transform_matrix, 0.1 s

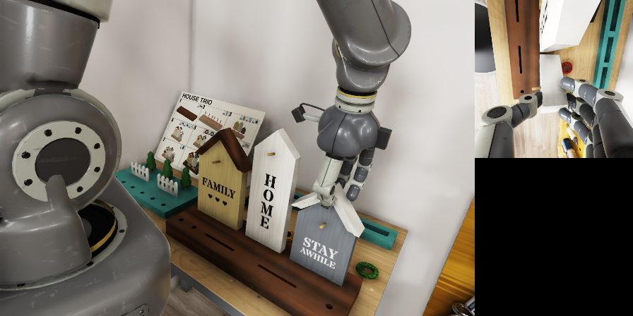R 518 -45 233, 19 11 -98, 95 22 21, 30, tips 0 -27 175, 30 19 178, 0 26 178, -30 20 177. Base. Camera 41 -315 492, 60 71 -38, 78 -62 8
matrix: -0.239 0.953 0.188 0.518 0.969 0.222 0.108 -0.045 0.061 0.208 -0.976 0.233; gripper: 0.030; thumb: 0.000 -0.027 0.175; index: 0.030 0.019 0.178; middle: 0.000 0.026 0.178; ring: -0.030 0.020 0.177
base: 0.000 0.000 0.000

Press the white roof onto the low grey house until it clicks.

matrix: -0.240 0.951 0.196 0.516 0.970 0.229 0.075 -0.048 0.026 0.208 -0.978 0.226; gripper: 0.015; thumb: 0.000 -0.011 0.170; index: 0.030 0.009 0.174; middle: 0.000 0.011 0.172; ring: -0.030 0.016 0.176
